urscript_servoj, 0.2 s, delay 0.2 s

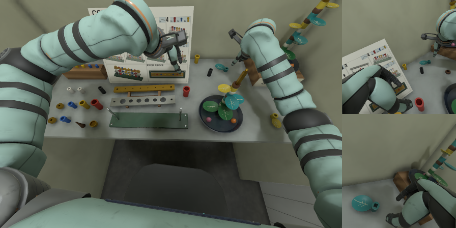R joints 64 36 -25 85 59 -120 128, 680 -238 93, 23 20 -95, 60 -80 -2, 20, tips 12 17 104, 13 62 106, 5 36 62. L joints 86 52 -50 123 89 -99 125, 498 24 204, 0 -42 -91, -100 -1 0, 21, tips 13 -16 105, 13 -63 105, 5 -36 62. Torso joints 171. Base. Camera 181 9 466, 45 8 -89, 12 -99 -3
servoj([1.1199, 0.6296, -0.4384, 1.4772, 1.0268, -2.0913, 2.2338]) # right
rq_move(191) # right
set_thumb([0.012, 0.017, 0.104]) # right
set_index([0.013, 0.062, 0.106]) # right
set_middle([0.005, 0.036, 0.062]) # right
servoj([1.5015, 0.9124, -0.8702, 2.1506, 1.5542, -1.7303, 2.1888]) # left
rq_move(190) # left
set_thumb([0.013, -0.016, 0.105]) # left
set_index([0.013, -0.063, 0.105]) # left
set_middle([0.005, -0.036, 0.062]) # left
set_torso([0.171])
set_base([0.000, 0.000, 0.0000])

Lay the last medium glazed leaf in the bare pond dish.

servoj([1.2045, 0.4687, -0.4876, 1.2295, 0.8732, -2.1518, 2.4853]) # right
set_middle([0.005, 0.037, 0.062]) # right
servoj([1.5016, 0.9124, -0.8698, 2.1516, 1.5545, -1.7301, 2.1896]) # left
rq_move(189) # left
set_index([0.013, -0.062, 0.105]) # left
set_middle([0.005, -0.037, 0.063]) # left
set_base([0.000, 0.000, 0.0001])
